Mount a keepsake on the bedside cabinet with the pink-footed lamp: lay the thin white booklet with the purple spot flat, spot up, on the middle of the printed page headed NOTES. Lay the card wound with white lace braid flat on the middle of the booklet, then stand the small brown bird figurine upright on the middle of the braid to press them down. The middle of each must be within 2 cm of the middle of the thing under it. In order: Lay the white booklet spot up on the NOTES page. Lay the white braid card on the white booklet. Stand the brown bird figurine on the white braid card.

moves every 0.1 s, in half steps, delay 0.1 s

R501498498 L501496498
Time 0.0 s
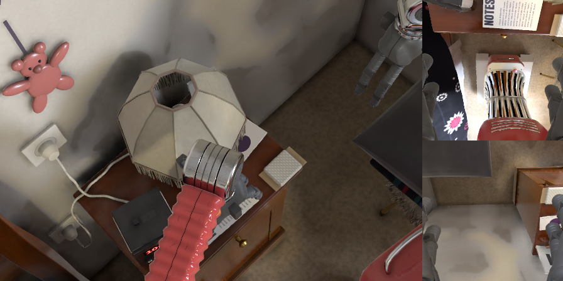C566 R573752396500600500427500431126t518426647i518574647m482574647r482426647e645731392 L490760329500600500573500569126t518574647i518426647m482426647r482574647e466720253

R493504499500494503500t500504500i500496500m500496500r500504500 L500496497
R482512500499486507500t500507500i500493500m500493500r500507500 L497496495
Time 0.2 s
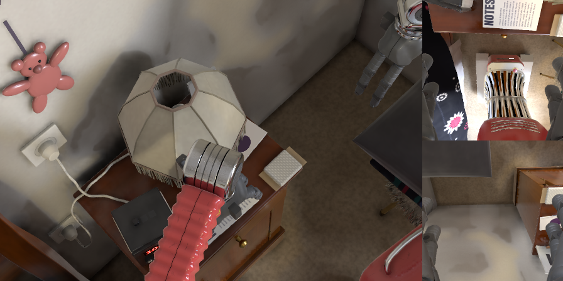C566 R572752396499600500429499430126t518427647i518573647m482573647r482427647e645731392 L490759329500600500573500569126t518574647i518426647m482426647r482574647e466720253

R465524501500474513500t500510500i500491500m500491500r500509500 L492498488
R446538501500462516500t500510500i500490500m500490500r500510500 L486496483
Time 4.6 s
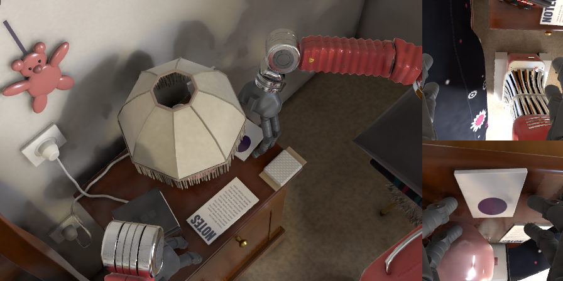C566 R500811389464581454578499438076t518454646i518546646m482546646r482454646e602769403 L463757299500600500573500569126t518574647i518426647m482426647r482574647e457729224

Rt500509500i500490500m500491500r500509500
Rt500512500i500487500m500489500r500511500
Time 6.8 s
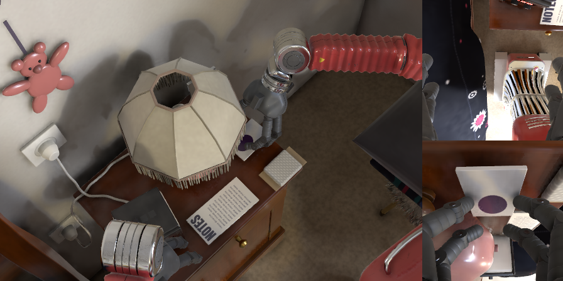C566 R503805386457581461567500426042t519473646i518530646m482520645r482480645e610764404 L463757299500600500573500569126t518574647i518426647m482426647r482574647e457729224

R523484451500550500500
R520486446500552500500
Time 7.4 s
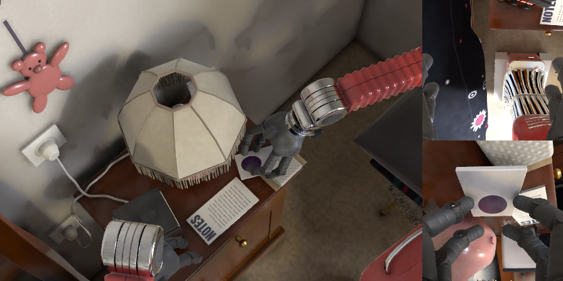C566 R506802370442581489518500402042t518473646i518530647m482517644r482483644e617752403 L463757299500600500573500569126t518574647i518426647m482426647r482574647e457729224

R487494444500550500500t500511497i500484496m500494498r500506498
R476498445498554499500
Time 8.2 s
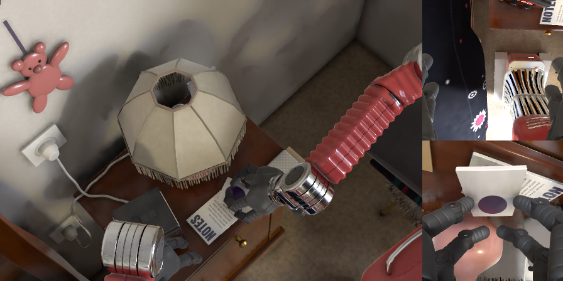C566 R496802353447581526456501410042t518473646i518530646m482513642r482488642e587745393 L463757299500600500573500569126t518574647i518426647m482426647r482574647e457729224

R484502491500520500500t500505498i500492498m500506502r500494502e443634501
R482500490499524502500t500507499i500490498m500502501r500498501e436638482
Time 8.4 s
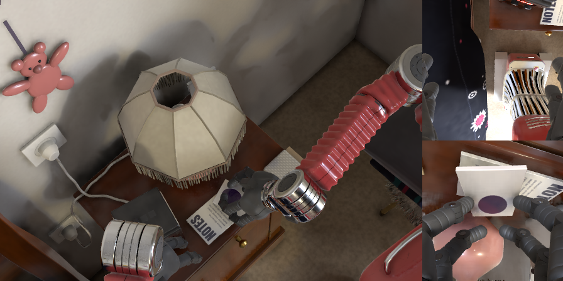C566 R494803352449581529451500413042t518473646i518530647m482517644r482484644e584752394 L463757300500600500573500569126t518574647i518426647m482426647r482574647e457729224

R472502486502532501500t500508498i500488497m500497499r500503499e420644455
R466510484502536501500t500509497i500486496m500495498r500505498e415638430
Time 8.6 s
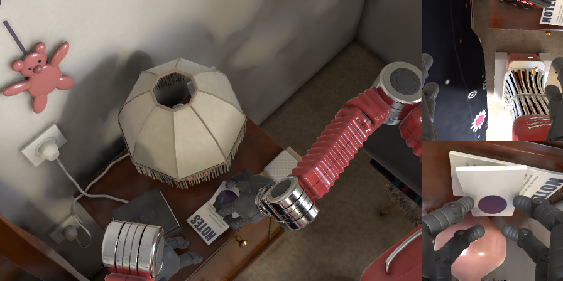C566 R491803351453581535440500420042t518473647i518530646m482517644r482483644e573774389 L463757299500600500573500569126t518574647i518426647m482426647r482574647e457729224

R472518484500534500500t500511497i500485496m500494498r500506498e432612428
R481522489502524501500i500484496e458574445
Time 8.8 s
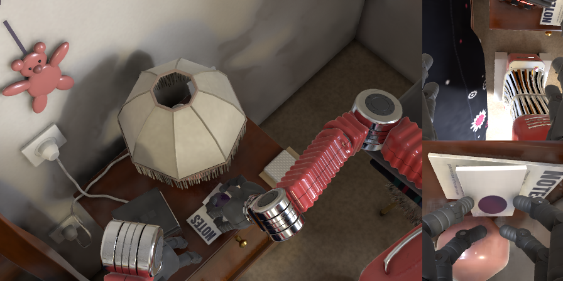C566 R488805350458581541430500428042t518473646i518530646m482514643r482487643e565787381 L463757299500600500573500569126t518574647i518426647m482426647r482574647e457729224

R490522494502512501500e481544470
R498514496502504501500e496522489
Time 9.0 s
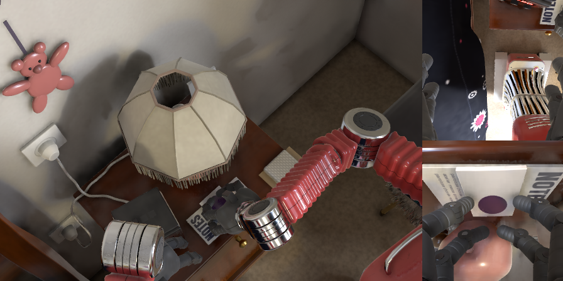C566 R487808349460581543427500432042t518473646i518530646m482512642r482489642e562792378 L463757299500600500573500569126t518574647i518426647m482426647r482574647e457729224

R501506498
Rt500507498i500489497m500504501r500496501
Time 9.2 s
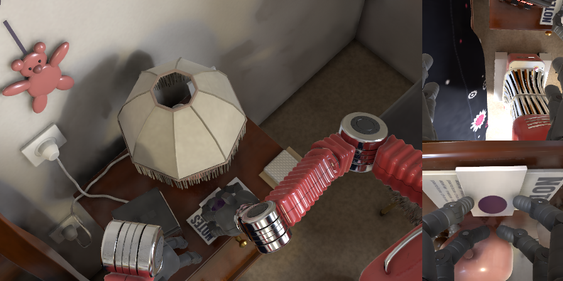C566 R487809349460581544426500433042t518473646i518530646m482511642r482489642e562793377 L463756299500600500573500569126t518574647i518426647m482426647r482574647e457729224

Rt500504499i500494499m500509503r500491503
Rt500506498i500492498m500506502r500494502
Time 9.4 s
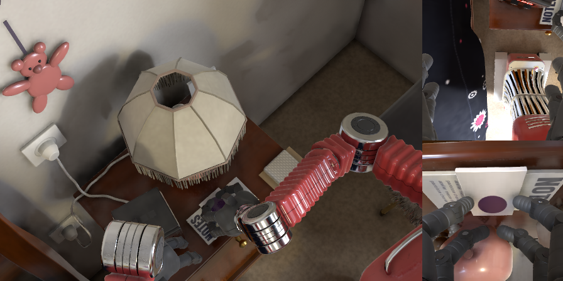C566 R487809349460581544426500433042t518472646i518530646m482515644r482485643e563793378 L463757299500600500573500569126t518574647i518426647m482426647r482574647e457729224

hold
Rt500501499i500496499m500506501r500494501
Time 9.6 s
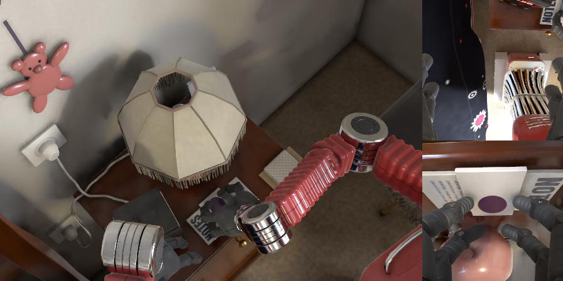C566 R487809349460581543426500433042t518472646i518530646m482518645r482482644e563793378 L463757299500600500573500569126t518574647i518426647m482426647r482574647e457729224

Rt500493500i500504500m500516502r500484502
R501498498t500488501i500510501m500521502r500479502
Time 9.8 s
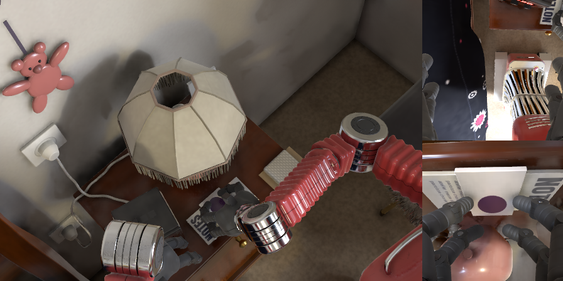C566 R487809349460581543426500433043t518471646i518530646m482524646r482476646e563793378 L463757299500600500573500569126t518574647i518426647m482426647r482574647e457729224

Rt500488501i500511501
Rt500492500i500510500r500491500
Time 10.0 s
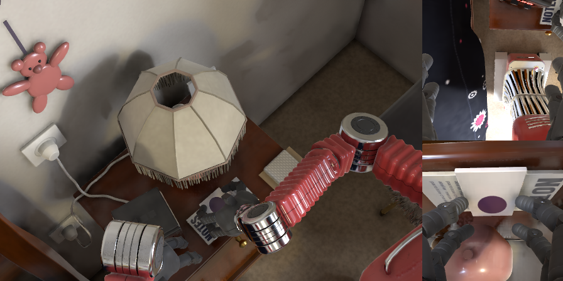C566 R487809349460581543426500433060t518462647i518537647m482537647r482464647e563793378 L463757299500600500573500569126t518574647i518426647m482426647r482574647e457729224

Rt500498500i500503500
hold
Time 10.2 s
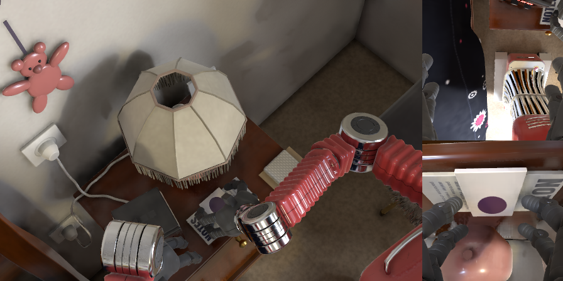C566 R487809349460581544426500433066t518459647i518541647m482539647r482461647e562793378 L463757299500600500573500569126t518574647i518426647m482426647r482574647e457729224

Ri500499500
hold
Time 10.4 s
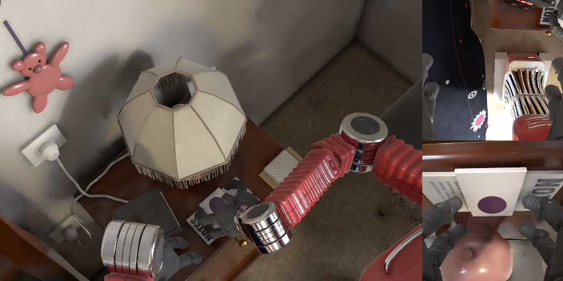C566 R487809349460581544426500433065t518460647i518541647m482540647r482460647e562793378 L463757299500600500573500569126t518574647i518426647m482426647r482574647e457729224

hold
R510482498500494500500t500498500i500502500m500503500r500497500
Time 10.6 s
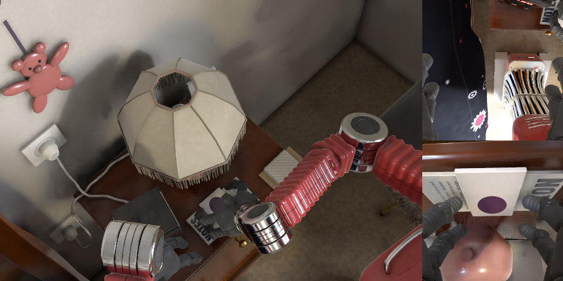C566 R487809349460581544426500433065t518460647i518540647m482540647r482460647e562793378 L463757299500600500573500569126t518574647i518426647m482426647r482574647e457729224

R518470500500486497500t500495500i500505500m500506500r500494500
R532466509500470497500t500495500i500505500m500506500
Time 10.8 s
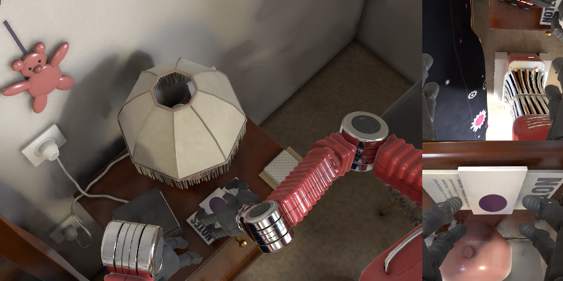C566 R489806349459581541430501429069t518458647i518542647m482542647r482458647e564792379 L463757299500600500573500569126t518574647i518426647m482426647r482574647e457729224

R541474517500456494500i500504500e556490551
R549478523500448494500e572492557
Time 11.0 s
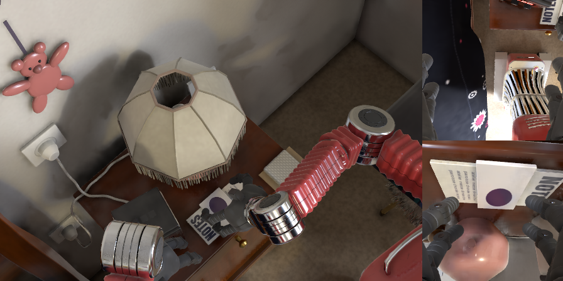C566 R493804351454582534442502419074t518455647i518545647m482545647r482455647e569791384 L463757299500600500573500569126t518574647i518426647m482426647r482574647e457729224

R547480525501446493500e581482559
R549484526499444492500e589474559
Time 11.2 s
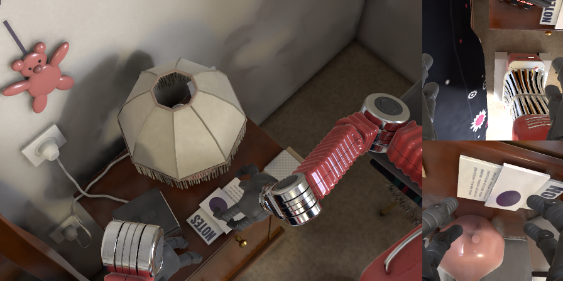C566 R498802353450583525459503409075t518455647i518546647m482546647r482455647e578790390 L463757299500600500573500569126t518574647i518426647m482426647r482574647e457729224

R549486529499442492500e590484551
R548490531498444493500e586500538
